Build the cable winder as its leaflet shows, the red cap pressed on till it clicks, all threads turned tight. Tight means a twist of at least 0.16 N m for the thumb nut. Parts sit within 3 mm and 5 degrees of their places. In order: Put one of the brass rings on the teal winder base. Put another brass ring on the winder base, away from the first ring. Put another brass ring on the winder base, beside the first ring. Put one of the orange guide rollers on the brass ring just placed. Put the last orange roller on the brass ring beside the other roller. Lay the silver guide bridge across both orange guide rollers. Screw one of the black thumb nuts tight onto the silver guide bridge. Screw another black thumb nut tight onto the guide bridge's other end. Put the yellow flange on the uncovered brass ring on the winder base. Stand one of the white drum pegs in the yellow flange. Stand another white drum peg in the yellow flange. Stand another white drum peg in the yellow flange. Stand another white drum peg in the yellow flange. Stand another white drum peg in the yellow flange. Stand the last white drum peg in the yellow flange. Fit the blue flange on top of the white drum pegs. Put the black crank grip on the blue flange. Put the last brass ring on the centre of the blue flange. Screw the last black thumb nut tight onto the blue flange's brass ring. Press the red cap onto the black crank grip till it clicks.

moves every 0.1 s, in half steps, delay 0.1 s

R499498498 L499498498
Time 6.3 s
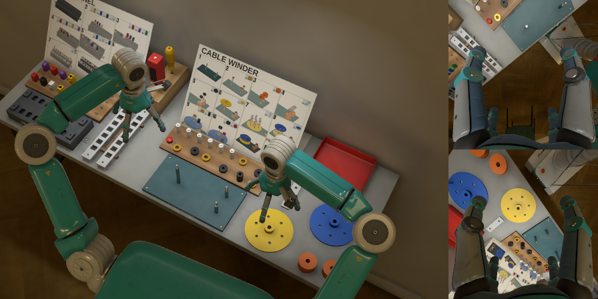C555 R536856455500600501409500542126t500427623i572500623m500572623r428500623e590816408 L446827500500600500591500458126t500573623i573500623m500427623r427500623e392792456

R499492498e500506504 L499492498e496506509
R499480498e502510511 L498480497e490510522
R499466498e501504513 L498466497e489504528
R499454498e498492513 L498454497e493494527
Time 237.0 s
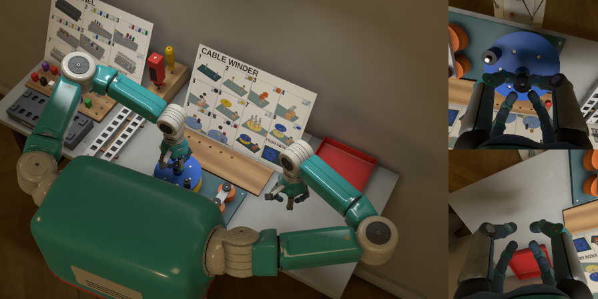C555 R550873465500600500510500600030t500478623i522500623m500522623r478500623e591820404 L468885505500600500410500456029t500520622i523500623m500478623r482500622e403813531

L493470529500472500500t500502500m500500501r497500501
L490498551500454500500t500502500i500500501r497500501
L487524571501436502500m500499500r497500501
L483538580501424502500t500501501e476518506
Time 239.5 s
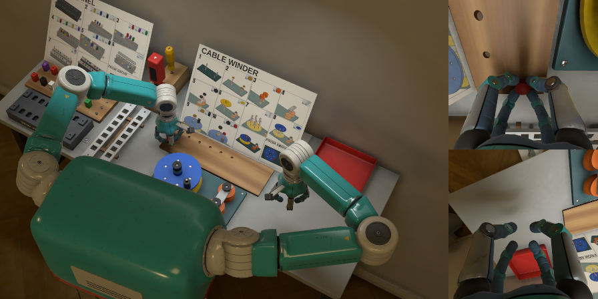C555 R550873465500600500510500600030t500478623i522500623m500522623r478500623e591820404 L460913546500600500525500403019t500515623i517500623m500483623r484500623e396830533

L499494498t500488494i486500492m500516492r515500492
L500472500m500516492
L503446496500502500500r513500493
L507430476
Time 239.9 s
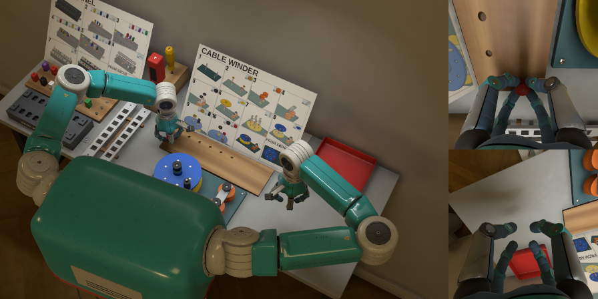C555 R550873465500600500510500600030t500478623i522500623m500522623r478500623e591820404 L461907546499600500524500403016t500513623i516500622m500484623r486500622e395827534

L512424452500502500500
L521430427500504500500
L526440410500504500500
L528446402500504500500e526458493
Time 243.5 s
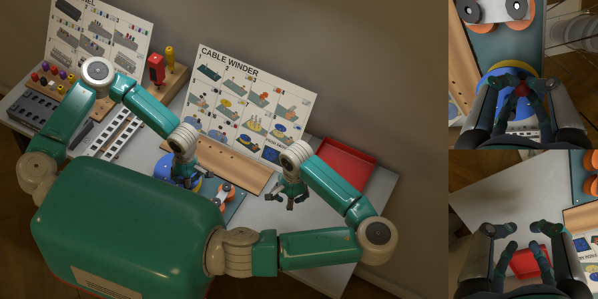C555 R550873464500600500510500600030t500478623i522500623m500522623r478500623e591820404 L476890491500600500516500401015t500513623i515500622m500485622r486500622e418813527

Lt500487493i485499492m499517491r515499492e503508501
Li485499492m499517491r515499492
Li485499492m499517491r515499492
Li485499492r515499492
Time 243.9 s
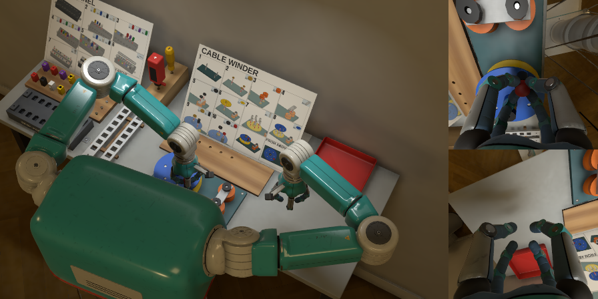C555 R550873464500600500510500600030t500478623i522500623m500522623r478500623e591819404 L476891491501600500516500401015t500513623i515500622m500485622r486500622e418813527

L497506499
L497500499
L497492499
L497486499
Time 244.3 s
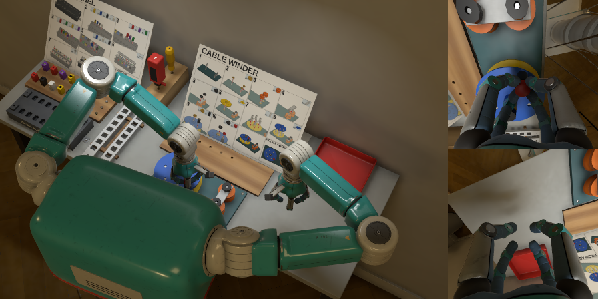C555 R550873465500600500510500600030t500478623i522500623m500522623r478500623e591819404 L476890491500600500516500401015t500513623i515500622m500485622r486500622e417813527

L499484498
L499488498
L501492497
hold
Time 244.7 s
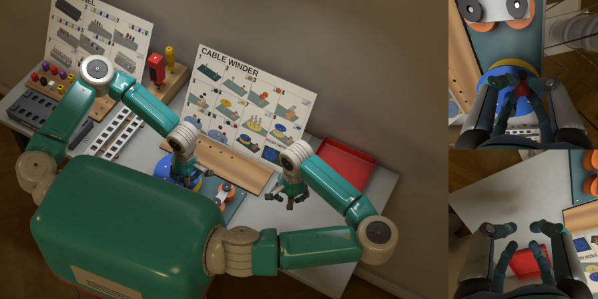C555 R550873465500600500510500600030t500478623i522500623m500522623r478500623e591819404 L476889492500600500516500401015t500513623i515500622m500484622r486500622e417812527

L501492497
Lt500488493i486499492m499517491r515499492
Li486499493r514499493
hold
L501496497
L501500497t500491496i489499495m499513494r511499495
Lt500497498i496500498m500505498r504500498
Lt500501500i501500500m500499500r499500500
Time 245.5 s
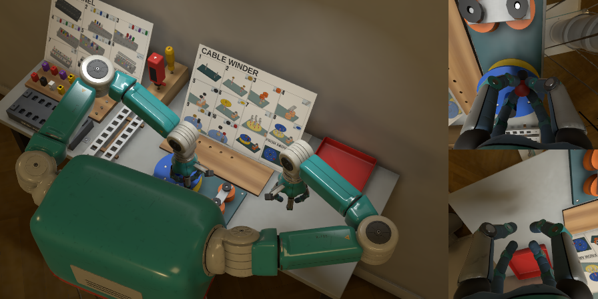C555 R550873465500600500510500600030t500478623i522500623m500522623r478500623e591819404 L476889491500600500516500401016t500513623i515500622m500484623r486500622e417812527

L499494498t500502500i502500500m500498500r498500500
L499490498t500503500i503500500m500497500r497500500
L499476498t500504500i504500500m500496500r496500500
L497456499t500505500
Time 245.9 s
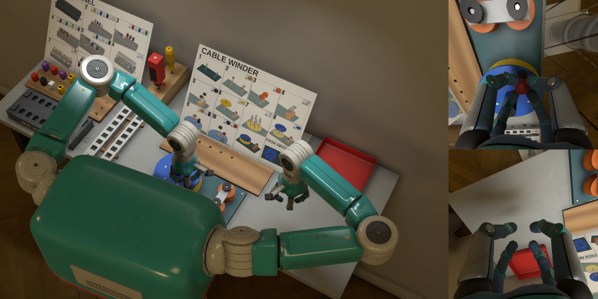C555 R550873465500600500510500600030t500478623i522500623m500522623r478500623e591819404 L476887491500600500516500401023t500517623i519500622m500480623r483500622e417811527

L493436504t500512500i511500500m500489500r489500500
L484426509i509500500m500492500
L461432521t500508500i507500501
L440448536m500497500r495500501
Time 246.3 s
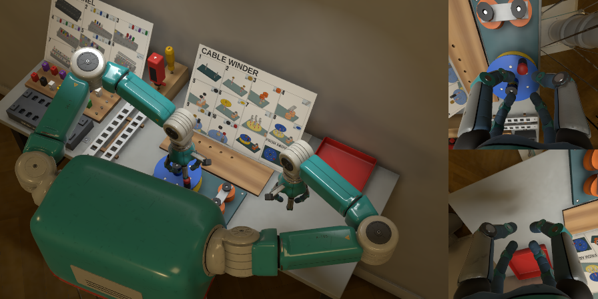C555 R550873465500600500510500600030t500478623i522500623m500522623r478500623e591819404 L472873494500600500516500401042t500528623i528500623m500472623r473500622e410803528

L427458542
L426464543i501500500
L433468539
L444476531e436486499
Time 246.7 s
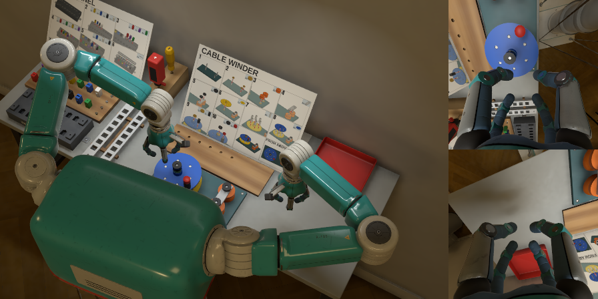C555 R550873465500600500510500600030t500478623i522500623m500522623r478500623e591819404 L456865503501600500516500401045t500529623i529500623m500471623r471500623e390799530

L467486518e462490498
Le490496499
hold
L501498497
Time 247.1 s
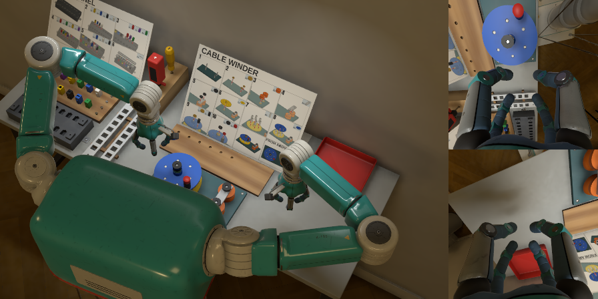C555 R550873465500600500510500600030t500478623i522500623m500522623r478500623e591819404 L452864506500600500516500401045t500529623i529500623m500471623r471500623e385797530

hold
hold
hold
hold
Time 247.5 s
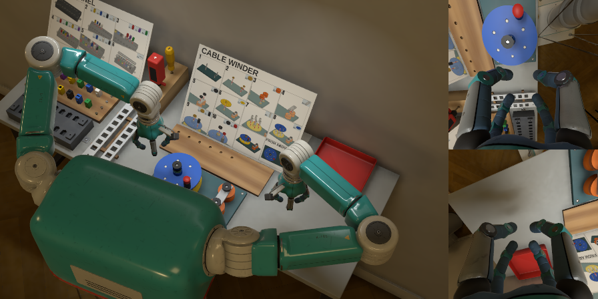C555 R550873465500600500510500600030t500478623i522500623m500522623r478500623e591819404 L452864505500600500516500401045t500529623i529500623m500471623r471500623e385797530

hold
hold
hold
hold
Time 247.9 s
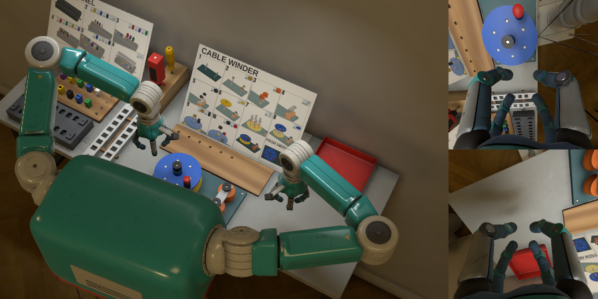C555 R550873465500600500510500600030t500478623i522500623m500522623r478500623e591819404 L452864505500600500516500401045t500529623i529500623m500471623r471500623e385797530

done
